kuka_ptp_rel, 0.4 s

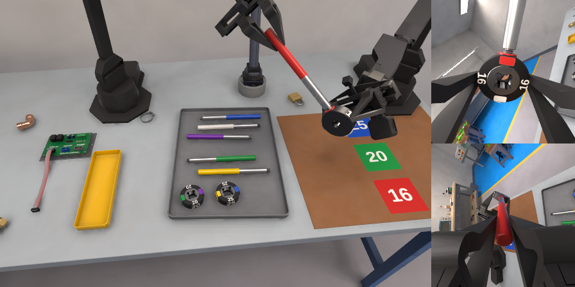R joints 62 6 69 -12 54 -102, 340 -12 372, 51 60 -62, -1 -71 -70, 16. L joints 43 4 122 1 -38 131, 444 111 256, 74 -68 4, -43 -51 -74, 59. Camera 839 -132 647, -67 -1 -75, 2 100 -2

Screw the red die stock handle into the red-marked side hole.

R: PTP_REL {A1 0.00, A2 0.00, A3 0.00, A4 -0.46, A5 -0.64, A6 49.45}
R: GRIP(5.5)
L: PTP_REL {A1 0.02, A2 0.00, A3 0.00, A4 0.00, A5 0.00, A6 0.23}
L: GRIP(49.2)
